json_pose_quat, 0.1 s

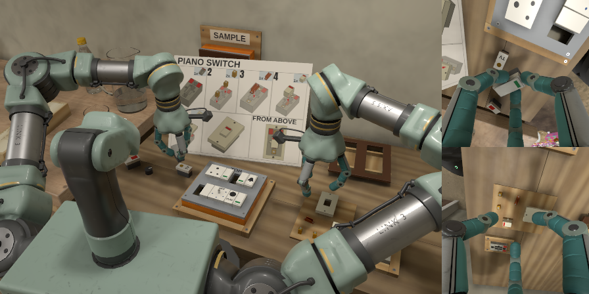R 378 -292 139, 0 0 -100, 86 -51 0, 56, tips 0 -36 146, 31 18 147, -31 18 146. L 460 67 118, 8 -2 -100, -77 -64 -5, 20, tips 0 17 145, 17 -9 146, -16 -9 146. Base. Camera -273 -247 707, 78 21 -59, 23 -97 -4
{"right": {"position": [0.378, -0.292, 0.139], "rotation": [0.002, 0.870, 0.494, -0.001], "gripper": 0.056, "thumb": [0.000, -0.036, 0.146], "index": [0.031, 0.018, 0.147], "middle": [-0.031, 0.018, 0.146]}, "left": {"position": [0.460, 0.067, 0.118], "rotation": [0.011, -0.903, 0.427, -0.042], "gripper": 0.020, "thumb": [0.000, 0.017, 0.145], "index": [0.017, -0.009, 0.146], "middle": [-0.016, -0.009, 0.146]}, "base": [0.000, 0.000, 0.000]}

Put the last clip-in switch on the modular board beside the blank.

{"right": {"index": [0.031, 0.018, 0.146], "middle": [-0.032, 0.017, 0.146]}, "left": {"position": [0.427, 0.036, 0.120], "rotation": [0.024, -0.781, 0.622, -0.050], "gripper": 0.006, "thumb": [0.000, 0.006, 0.140], "index": [0.000, -0.001, 0.137], "middle": [-0.001, 0.000, 0.137]}}
